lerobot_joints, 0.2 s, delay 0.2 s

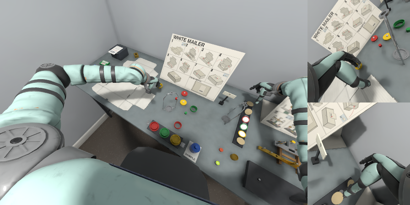R joints 37 43 -5 78 67 -83 25, 601 -390 117, 0 0 -100, 100 9 0, 60, tips 13 -10 104, 13 88 104, 5 37 66. L joints 63 61 -70 110 63 -59 64, 507 156 102, 0 0 -100, -89 45 0, 53, tips 13 -6 104, 17 -72 105, 3 -72 105. Torso joints 262. Base. Head 17 52. Camera 119 22 595, 51 18 -84, 29 -96 -3
{"right_j1.pos": 36.9, "right_j2.pos": 43.1, "right_j3.pos": -4.7, "right_j4.pos": 78.4, "right_j5.pos": 67.0, "right_j6.pos": -83.5, "right_j7.pos": 25.5, "right_grip.pos": 74, "right_thumb_x.pos": 12.9, "right_thumb_y.pos": -9.6, "right_thumb_z.pos": 103.5, "right_index_x.pos": 13.3, "right_index_y.pos": 88.4, "right_index_z.pos": 104.1, "right_middle_x.pos": 5.1, "right_middle_y.pos": 37.5, "right_middle_z.pos": 66.0, "left_j1.pos": 62.9, "left_j2.pos": 60.7, "left_j3.pos": -70.4, "left_j4.pos": 110.0, "left_j5.pos": 62.7, "left_j6.pos": -59.1, "left_j7.pos": 64.1, "left_grip.pos": 66, "left_thumb_x.pos": 12.5, "left_thumb_y.pos": -6.5, "left_thumb_z.pos": 104.4, "left_index_x.pos": 17.5, "left_index_y.pos": -71.6, "left_index_z.pos": 105.3, "left_middle_x.pos": 3.1, "left_middle_y.pos": -72.3, "left_middle_z.pos": 105.2, "t1.pos": 261.8, "forward.pos": 0.0, "left.pos": 0.0, "turn_left.pos": 0.0, "pan.pos": 17.1, "tilt.pos": 51.6}

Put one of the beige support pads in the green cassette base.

{"right_j1.pos": 37.3, "right_j2.pos": 42.9, "right_j3.pos": -4.7, "right_j4.pos": 75.3, "right_j5.pos": 67.4, "right_j6.pos": -81.2, "right_j7.pos": 21.5, "right_grip.pos": 57, "right_thumb_x.pos": 13.0, "right_thumb_y.pos": 1.5, "right_thumb_z.pos": 100.2, "right_index_x.pos": 13.2, "right_index_y.pos": 77.8, "right_index_z.pos": 101.9, "right_middle_x.pos": 4.7, "right_middle_y.pos": 36.6, "right_middle_z.pos": 62.6, "left_j1.pos": 62.9, "left_j2.pos": 60.7, "left_j3.pos": -70.5, "left_j4.pos": 109.9, "left_j5.pos": 62.7, "left_j6.pos": -59.1, "left_j7.pos": 64.1, "left_grip.pos": 66, "left_thumb_x.pos": 13.0, "left_thumb_y.pos": -6.0, "left_thumb_z.pos": 104.3, "left_index_x.pos": 17.4, "left_index_y.pos": -71.8, "left_index_z.pos": 105.3, "left_middle_x.pos": 3.2, "left_middle_y.pos": -72.6, "left_middle_z.pos": 105.2, "t1.pos": 261.8, "forward.pos": -0.1, "left.pos": -0.1, "turn_left.pos": 0.0, "pan.pos": 17.2, "tilt.pos": 51.6}
